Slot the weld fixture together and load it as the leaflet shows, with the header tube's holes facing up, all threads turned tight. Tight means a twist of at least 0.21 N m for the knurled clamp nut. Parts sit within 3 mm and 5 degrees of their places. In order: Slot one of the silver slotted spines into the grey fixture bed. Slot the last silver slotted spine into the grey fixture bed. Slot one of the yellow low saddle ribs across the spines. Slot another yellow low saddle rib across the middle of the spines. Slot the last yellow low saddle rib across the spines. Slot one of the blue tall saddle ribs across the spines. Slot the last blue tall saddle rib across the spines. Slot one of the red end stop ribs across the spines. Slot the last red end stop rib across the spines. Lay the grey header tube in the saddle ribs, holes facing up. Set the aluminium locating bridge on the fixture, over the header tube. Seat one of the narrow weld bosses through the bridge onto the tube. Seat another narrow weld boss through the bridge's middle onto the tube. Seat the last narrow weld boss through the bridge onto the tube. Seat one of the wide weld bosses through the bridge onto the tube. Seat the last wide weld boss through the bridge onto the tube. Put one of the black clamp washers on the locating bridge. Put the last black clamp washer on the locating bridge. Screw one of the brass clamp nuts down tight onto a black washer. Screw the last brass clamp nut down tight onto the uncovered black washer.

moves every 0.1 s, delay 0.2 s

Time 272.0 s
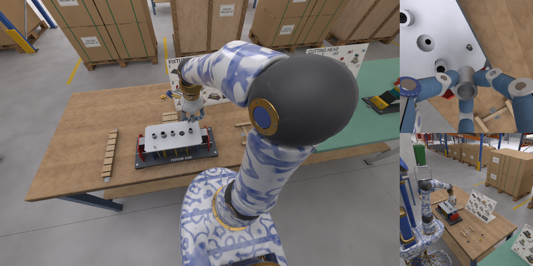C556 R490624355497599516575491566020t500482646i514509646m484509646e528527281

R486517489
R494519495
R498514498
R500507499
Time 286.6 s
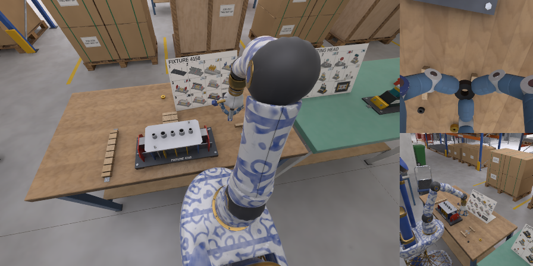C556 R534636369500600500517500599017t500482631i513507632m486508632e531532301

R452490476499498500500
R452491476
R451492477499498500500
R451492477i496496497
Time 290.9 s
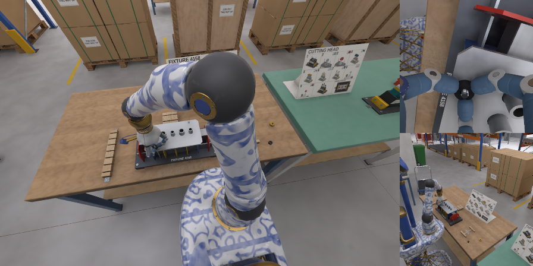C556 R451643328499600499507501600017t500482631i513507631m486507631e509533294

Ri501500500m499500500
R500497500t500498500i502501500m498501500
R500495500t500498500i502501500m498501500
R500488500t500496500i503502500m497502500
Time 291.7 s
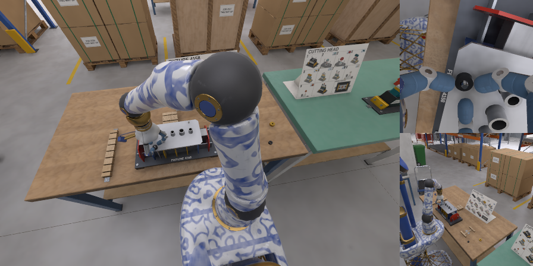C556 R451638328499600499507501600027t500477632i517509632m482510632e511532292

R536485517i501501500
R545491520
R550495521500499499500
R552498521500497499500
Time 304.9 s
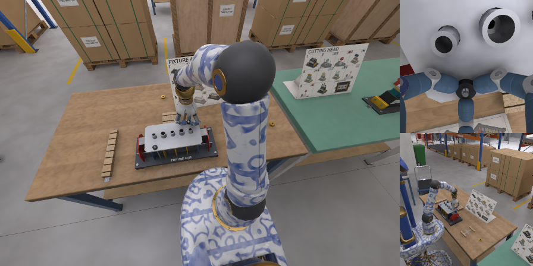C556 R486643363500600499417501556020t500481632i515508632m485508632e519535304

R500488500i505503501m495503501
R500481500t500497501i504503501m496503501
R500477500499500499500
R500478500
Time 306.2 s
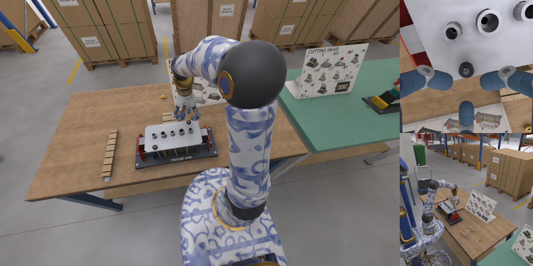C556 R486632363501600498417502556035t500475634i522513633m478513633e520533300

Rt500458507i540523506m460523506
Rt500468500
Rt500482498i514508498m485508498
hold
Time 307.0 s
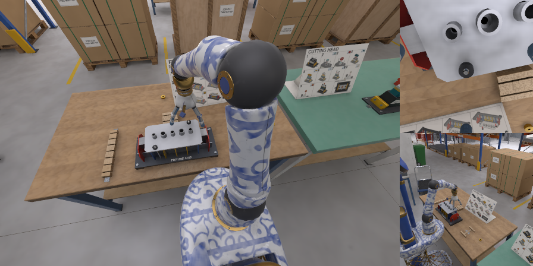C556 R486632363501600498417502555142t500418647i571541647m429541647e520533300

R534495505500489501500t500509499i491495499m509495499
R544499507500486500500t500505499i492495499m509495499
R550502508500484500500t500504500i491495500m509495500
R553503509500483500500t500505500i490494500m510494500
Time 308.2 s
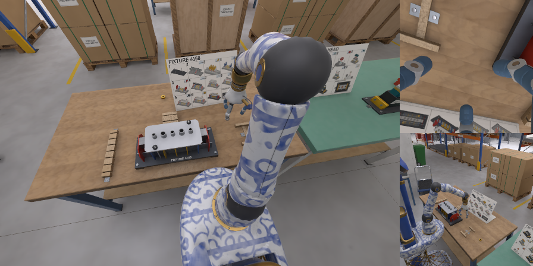C556 R542634373499600499400499496072t500450647i536521647m464521647e535532302

R552509509501483499500t500512500i496498500m504498500
R552510508500483500500t500511500
R552512508500483500500t500505499i489494497m511494497
R552513508501483499500t500501500i499499500m501499500
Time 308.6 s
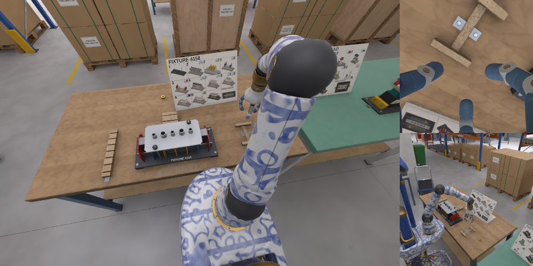C556 R563637377500600499404499472052t500464647i528516647m472516647e543536308

R551513509501484499500t500502500
R551515509501484500500
R550518509501484500500
R548521508501484499500i501501500
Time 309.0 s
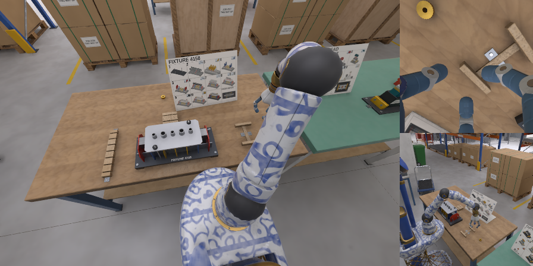C556 R585643381499600499414499449045t500468646i525515646m474515647e554542315

R543523507501485499500
R533525506501489499500
R523527504501493500500e521520507
R512524503501496499500e518515502
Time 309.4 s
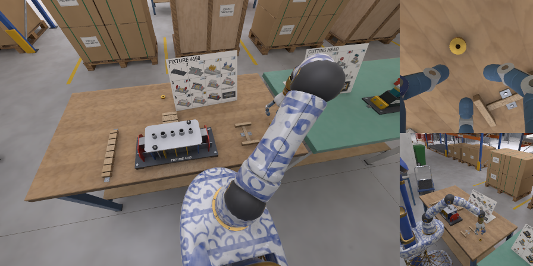C556 R604652384499600500427499432046t500469646i527515647m473515647e566552322

R504520501e514510499
R500511500
hold
hold
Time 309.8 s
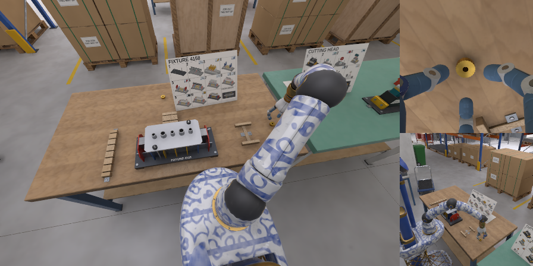C556 R609661385500600500431500428046t500469646i527516647m473515647e574558323

R499500500
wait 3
R499500500
hold
hold
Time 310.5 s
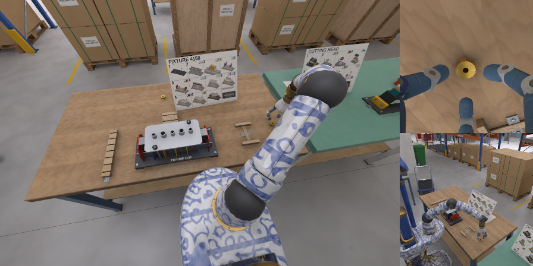C556 R609661385500600501430500428046t500469646i527516647m473515647e574559323

hold
R500506500
R499513501500499501500
R499519501
R500520501
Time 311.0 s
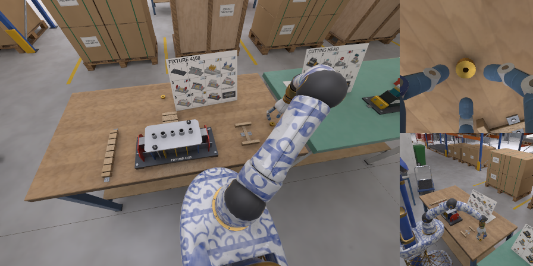C556 R609662386500600501430500428046t500469646i527516647m473515647e575559324

R500518500e508509503
R500513500e509507500
R500507500e505504500
Re501501500
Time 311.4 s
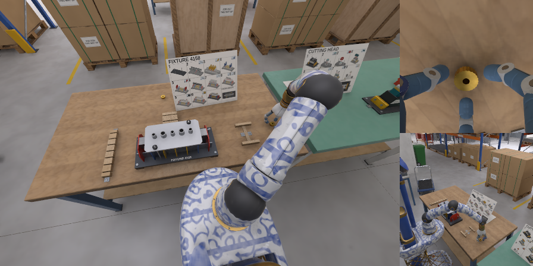C556 R608670386499600500431500428046t500469646i527516647m473515647e577563325

R500500500
hold
hold
hold
Rt500505500i496497500m505498500
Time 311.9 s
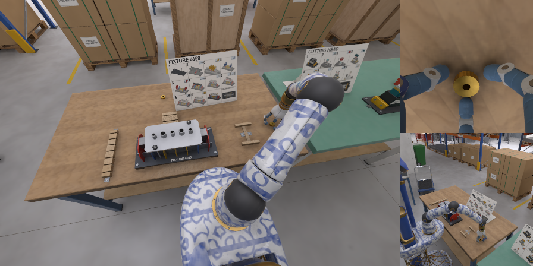C556 R608673386499600500431500428046t500469646i527516647m473515647e578564325

hold
Rt500505500i496497500m505497500
Rt500505500i496498500m505497500
Rt500504500i496498500m505497500
Rt500505500i495498500m505497500
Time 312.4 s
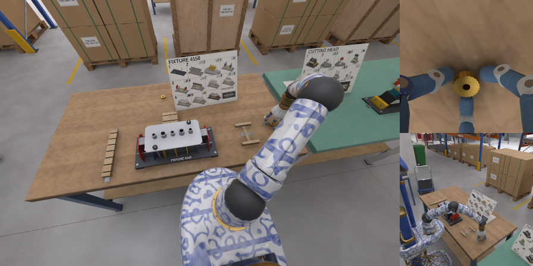C556 R608673386499600500431500428035t500475646i523513647m478513647e578564325

Rt500505500i495498500m505497500
Rt500501500i499500500m501499500
Rt500504498i494496497m506496497
R500500500499500500500t500508496i489493494m511493494
R500500500t500511495i486491493m515492492
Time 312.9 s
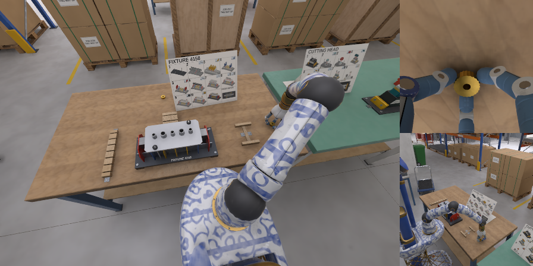C556 R608672386499600501431500428027t500478647i519512647m482510648e578564325

hold
R499495500m513493493
R499486500
R493478498500498500500
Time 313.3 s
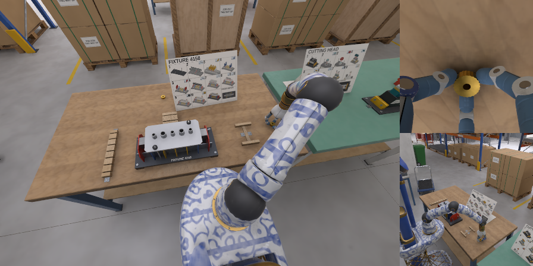C556 R608672386499600500431499428025t500479646i519510646m484510646e578565326

R484473494500496500500
R473472490500494500500
R463472487500492500500
R456474485500491500500
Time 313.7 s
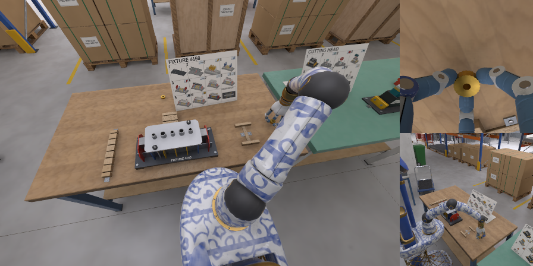C556 R604663384500600500434500425025t500479646i519510646m484509646e575559323

R452476483500491500500
R450479482499491501500
R450481483499491501500
R450482483499490501500
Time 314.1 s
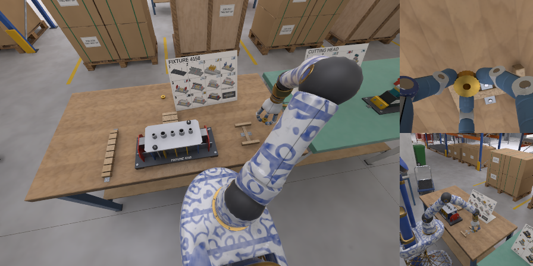C556 R586653377500600501444501417025t500479646i519510646m484509646e566546314

R449482482499489501500
R449483482499489501500
R448485482499488501500i486493493m511493494
R448485482499487501500
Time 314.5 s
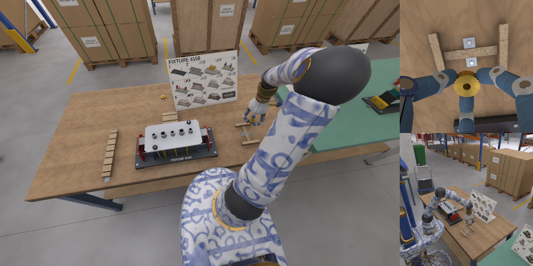C556 R565646370500600500457500410025t500479646i519510646m484510646e555537306

R448485482499486500500
R448486482500485500500
R448487482500483501500
R448487482499483501500
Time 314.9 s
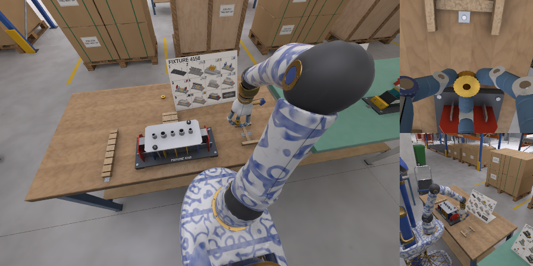C556 R544640362501600500474500403025t500479646i518511646m484509646e544531296

R448487482499482501500
R448487482499482501500
R448487482499481501500
R447488483499482501500
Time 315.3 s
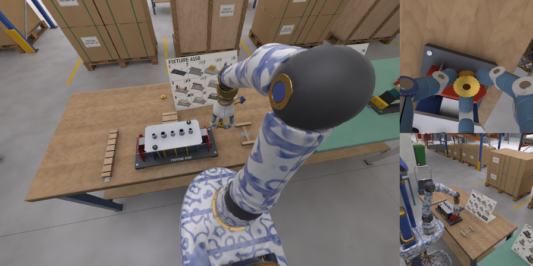C556 R522634354501600500499500400025t500479646i518511646m484509646e536528288

R447488483499483501500i487491493
R447489482499484501500
R447489482500485501500
R447490482500486501500
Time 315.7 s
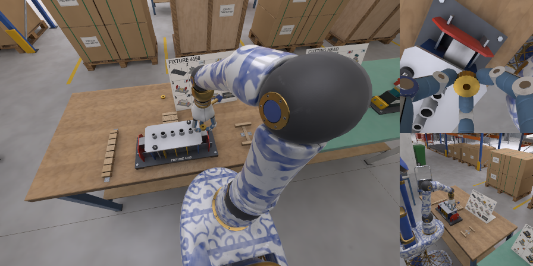C556 R501629346501600500524500403025t500479646i519510646m484509646e531527282

R447491482499486501500
R446493482499486501500
R446495482499486501500
R448498482499486501500
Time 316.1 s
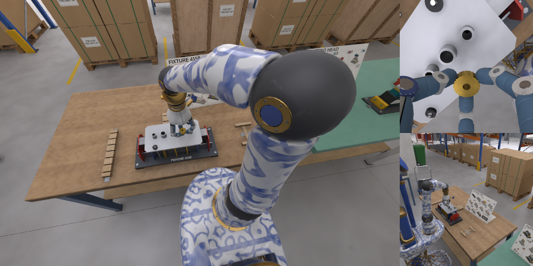C556 R479626338501600500544499410025t500479646i519510646m484509646e529527284

R450501483500487501500
R458506485500489501500
R468512488500491501500
R480516493500494502500
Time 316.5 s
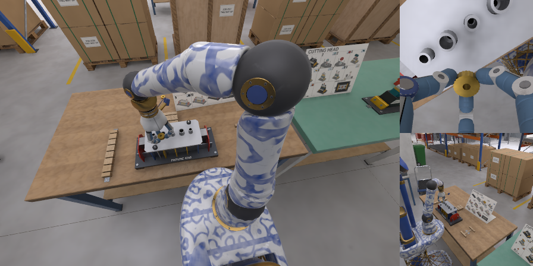C556 R458625330502600500560499420025t500479646i519510646m484509646e525530295

R491518497
R498515499
hold
R500501500500500500500
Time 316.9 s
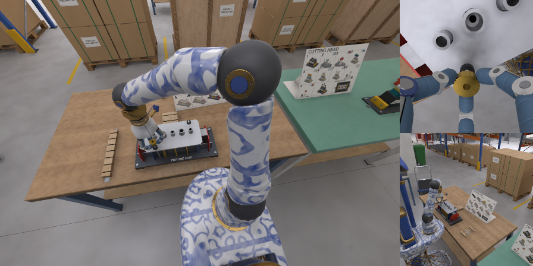C556 R451632328501600500566499425025t500479646i519510646m484509646e520534303

hold
hold
R501501500
R501503498500500501500
R501504498
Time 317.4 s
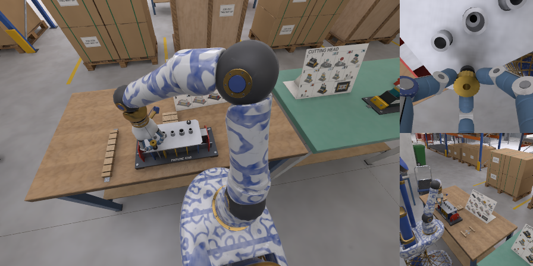C556 R451633328500600500566499425025t500479646i519510646m484509646e519534304

R501504499
R500504500
R500505500
R500506499
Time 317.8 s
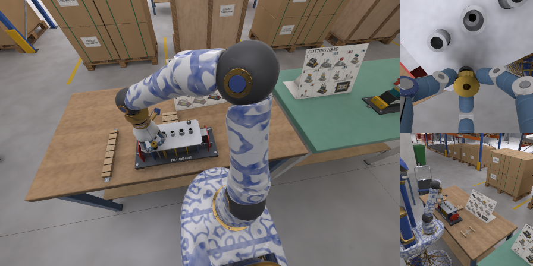C556 R451635327500600500566500425025t500479646i519510646m484509646e520534304

hold
R500499500
Rt500511495i488492494m511494495
hold
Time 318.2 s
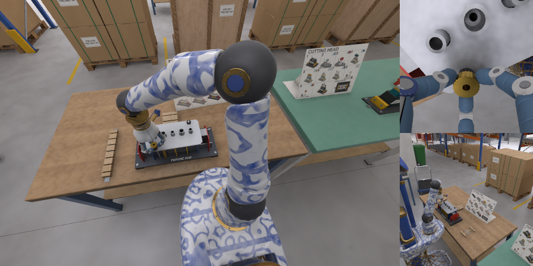C556 R451636327500600500566500425024t500479646i518510646m484509646e519535305

hold
R501500500
hold
R501500500500501500500
R501500500500504500500
R501500500500508500500
R501500500500518500500
R501500500500529499500
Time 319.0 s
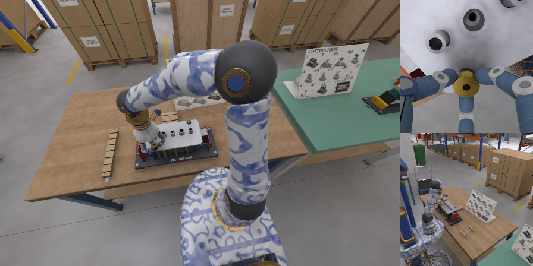C556 R451636327500600500564500423025t500479646i518510646m483510646e519535304

R501500500500542499500
R501500500500551500500
R501500500500556500500
R501500500500558500500
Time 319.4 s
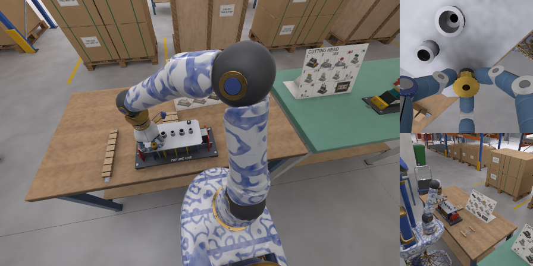C556 R451636327500600500530500404024t500479646i519509646m484510646e518534302

R501500500500558499500i487494494m511492495
R501500500500557499500
R501500500500557500500
R501500499500557500500
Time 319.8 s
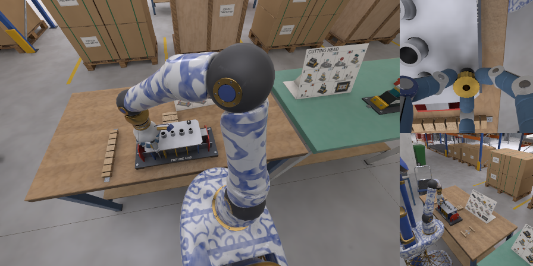C556 R451636327500600500451500413024t500479646i518509646m484510646e516533299

R501500499500557500500m511491494
R501500499500557499500
R501500499500557499500
R501500499500557500500
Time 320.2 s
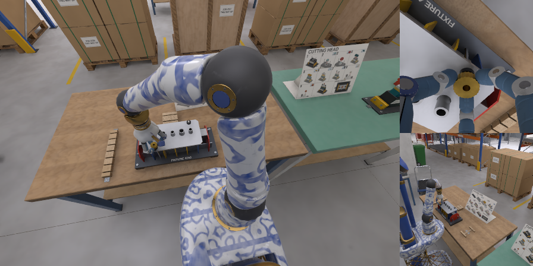C556 R451636327499600500403499476024t500480646i518510646m483510647e514532296

R501500499500557500500
R501500499500557500500
R501500499500557500500
R500500499500557500500
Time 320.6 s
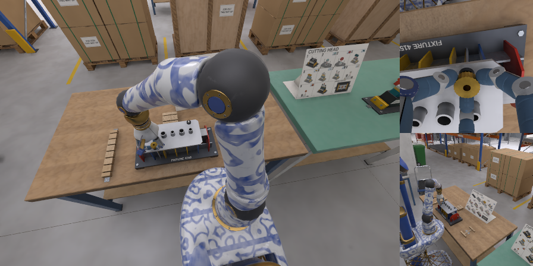C556 R451636327500600500417500555024t500480646i518510646m483510647e513532293

R500500499500557500500
R500500499500557500500
R500500499500557500500
R500500499500557500500
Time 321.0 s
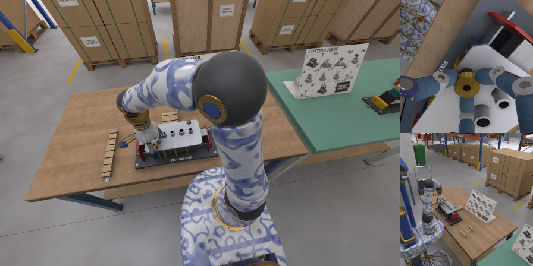C556 R451636327500600500484500599024t500480646i518510646m483510646e511532291

R500500499500557500500
R500500500500557500500
R500500500500557500500
R500500500500557500500i486494494m510490494
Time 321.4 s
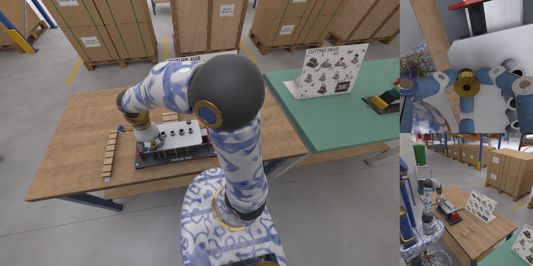C556 R451636327500600500561500579024t500480646i518510646m484510646e510532290

R500500500500557499500
R500500500500553499500
R500500500501534500500
hold
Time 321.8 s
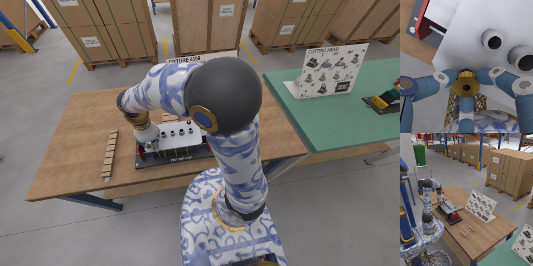C556 R451636327500600499600500509024t500479646i518510646m483510646e509532288

R500500500500502500500
hold
R501500500500499500500t500508497i490495496m509493496
R501500500500496500500t500503499i497498499m503498499
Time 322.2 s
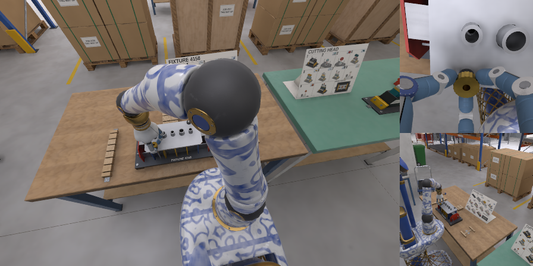C556 R451636327500600500598500479024t500479646i518510646m483509646e508532287

R500500500500491500500t500499500i501500500m499500500
R500500500500482500500i501501500m499501500
R500500500500472500500t500499500i501501500m499501500
R500500500500459500500t500498500i502501500m498502500
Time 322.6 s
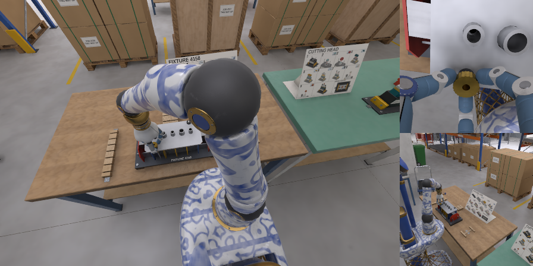C556 R451636327500600500599500485027t500478646i519511646m482509647e508532288

R500500500500449500500
R500500500500444500500m497502500
R500500500499443500500t500499500i501500500
R501500500499442500500t500499500i501500500
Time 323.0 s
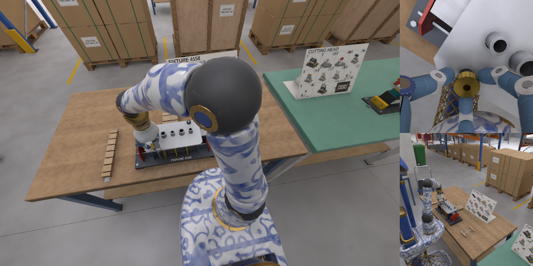C556 R451636327500600500592500539031t500476646i520512646m480511647e509532289

R501500501499443501500m499501500
R500499500500443501500
R500500500500443500500
R500500500500443500500
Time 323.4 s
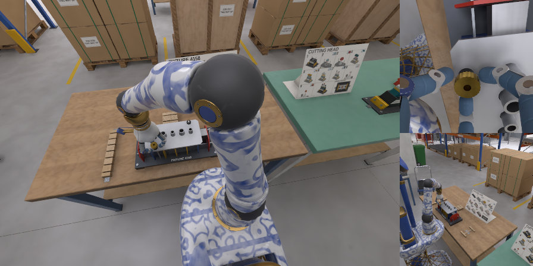C556 R451637327500600500534500594034t500475646i522513646m478512647e510532291

R500500500499443500500
R500500500500443500500
R500500500500443500500
R500500500500442500500
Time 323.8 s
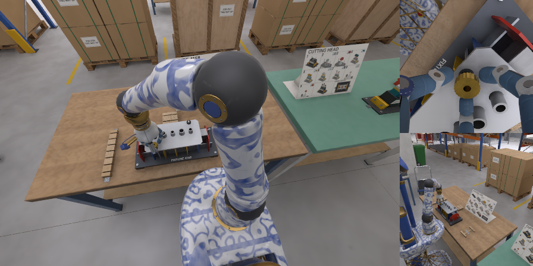C556 R451637327500600500454500589035t500475646i522513646m478513647e512532292

R500500501499442500500
R500500500499443500500
R500499500500443500500
R501499500500443501500
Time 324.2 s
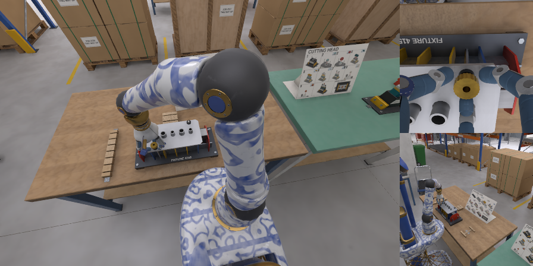C556 R451637327500600500403500525035t500475646i522513646m478513647e513532294

R501500500500443500500
R500500500500443500500
R499500500500443500500
R500500500500443500500
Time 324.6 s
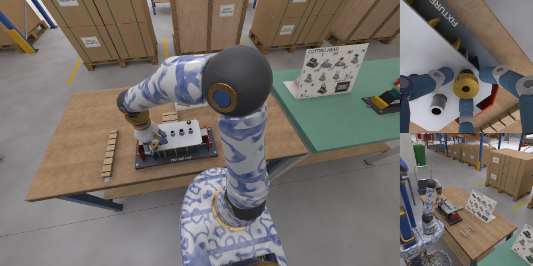C556 R451637327500600500416500446035t500475646i522513646m478513647e514533297

R501500500500443500500
R501499500500443500500
R500499500499443500500
R500500500499443500500
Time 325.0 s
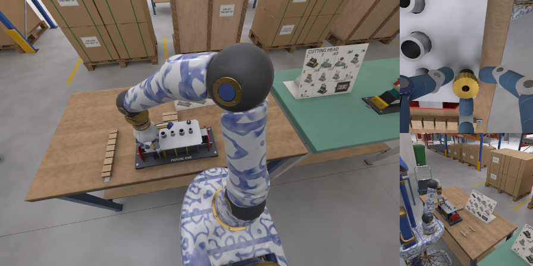C556 R451637327500600500483500401035t500475646i522513646m478513647e516533300

R500500500500447501500
R500500500500466501500
R500500500500486500500
hold
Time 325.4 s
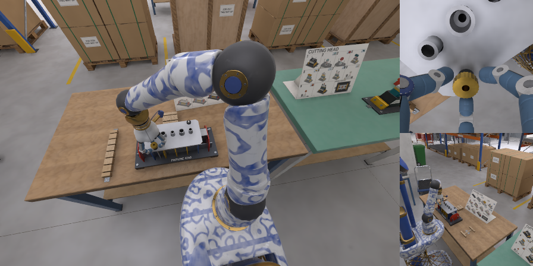C556 R451636327500600500559500419035t500475646i522513646m478513647e519534304

hold
hold
hold
R500500500500502500500t500504500i496498500m505497500
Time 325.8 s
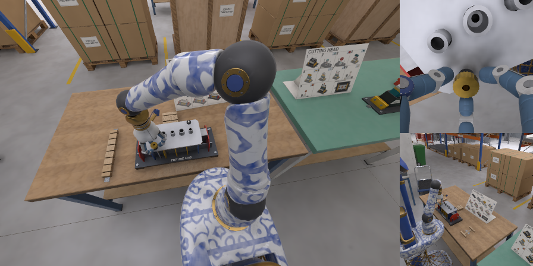C556 R451636327500600500569500427035t500475646i522513646m478513647e519535305

R500500500500503500500
R500500500500504500500t500504500i496498500m505497500
R500499500500506500500t500499500i496497500m505497500
R500499500500513500500t500501500i499499500m502499499
